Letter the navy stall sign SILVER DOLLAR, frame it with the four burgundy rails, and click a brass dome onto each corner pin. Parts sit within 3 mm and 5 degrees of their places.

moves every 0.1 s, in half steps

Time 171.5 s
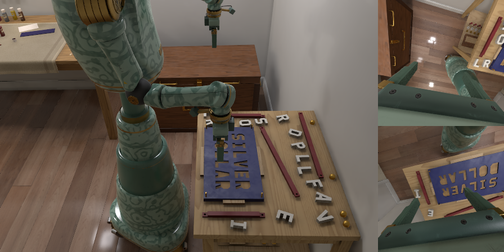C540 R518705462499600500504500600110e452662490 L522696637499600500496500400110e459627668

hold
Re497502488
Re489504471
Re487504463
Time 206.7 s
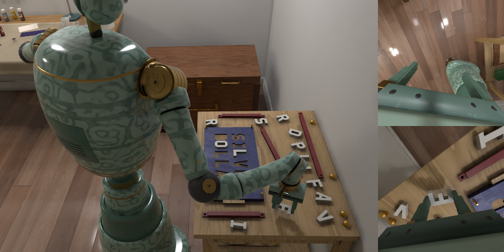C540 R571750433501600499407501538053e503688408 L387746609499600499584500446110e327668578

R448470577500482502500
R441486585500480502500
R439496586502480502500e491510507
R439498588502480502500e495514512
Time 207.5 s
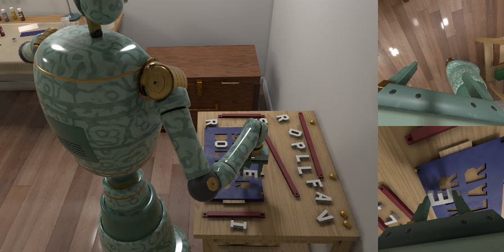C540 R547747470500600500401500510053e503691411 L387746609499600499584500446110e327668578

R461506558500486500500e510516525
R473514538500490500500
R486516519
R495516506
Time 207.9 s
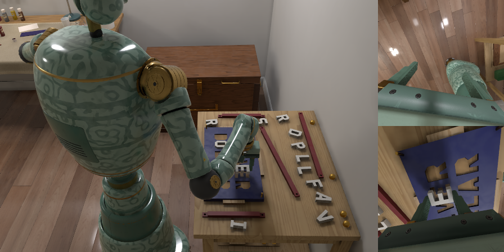C540 R542749477501600499400501504053e504694415 L387746609499600499584500446110e327668578

R500512500
R502508498
R500504500
hold
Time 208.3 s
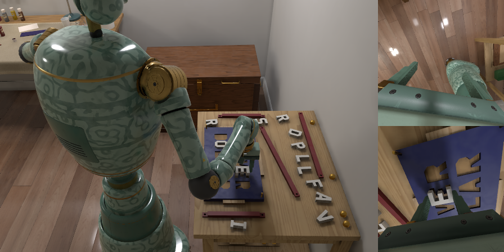C540 R542751477501600500400501504053e503695416 L387746609499600499584500446110e327668578

hold
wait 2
R500504500
R498510502
R498512502
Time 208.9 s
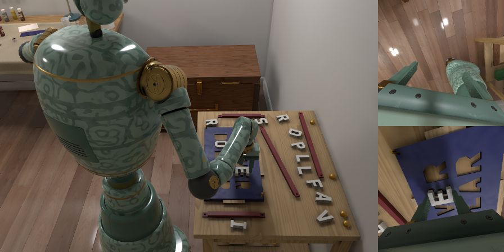C540 R542753477500600500400500504053e503695416 L387746609499600499584500446110e327668578

R500512500
R500510500
R500508500
R500508500
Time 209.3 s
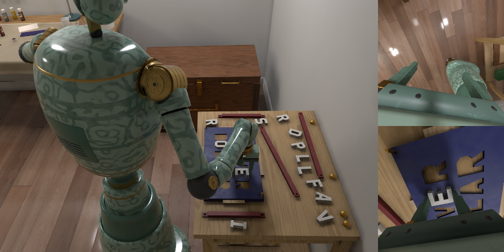C540 R542755477501600500400501504053e502696417 L387746609499600499584500446110e327668578

R500508500
R500506500
hold
hold
R500500500500500500510
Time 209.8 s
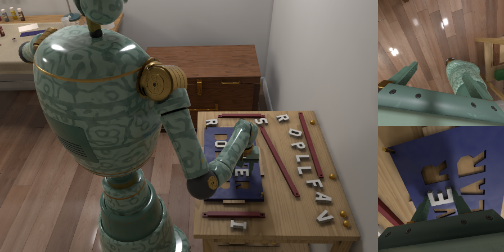C540 R542756477500600500400500504053e502696417 L387746609499600499584500446110e327668578

R500500500500500500509
hold
hold
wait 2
R504474498500498500500
